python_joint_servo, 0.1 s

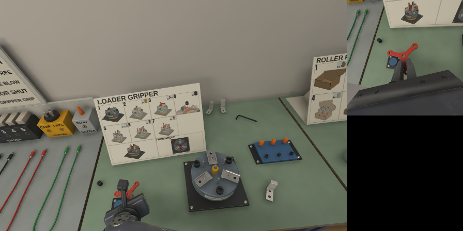R joints -70 47 75 -48 39 -102, 371 539 91, 59 24 -77, 41 -91 2, 11. Torso joints 524. Base. Camera 173 343 683, 69 4 -72, -4 -99 -10
arm.servo_j([-1.214, 0.824, 1.308, -0.834, 0.679, -1.774])
arm.gripper.move(0.011)
torso.move(0.524)
base.move(0.000, 0.000, 0.000)

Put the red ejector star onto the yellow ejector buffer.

arm.servo_j([-1.175, 0.717, 1.428, -0.839, 0.681, -1.767])
arm.gripper.move(0.007)
